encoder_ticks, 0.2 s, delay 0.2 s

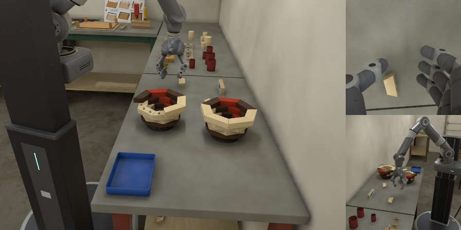R joints 61 38 25 109 -36 46 -131, 447 -337 110, -2 2 -100, -13 99 2, 56, tips 0 -41 176, 30 38 178, 0 38 178, -30 39 178. Torso joints 865. Base. Camera -795 -729 610, 83 25 -49, 31 -95 3
2747,2483,2333,3285,1638,2573,552,56,0,-41,176,30,38,178,0,38,178,-30,39,178,865,0,0,2048

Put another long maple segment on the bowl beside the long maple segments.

2659,2599,2326,3108,1595,2639,518,55,0,-40,176,30,38,178,0,38,178,-30,39,178,865,0,0,2048
